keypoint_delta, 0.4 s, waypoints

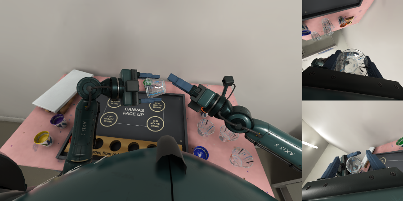R 76 282 319, -79 -13 60, 32 75 58, 76. L 18 320 324, 92 28 28, -6 -59 80, 69. Base. Head 6 50. Camera 555, 0 77 64, 100 0 0

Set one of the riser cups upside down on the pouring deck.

R499500500 L508501502501497496504490503 E500500
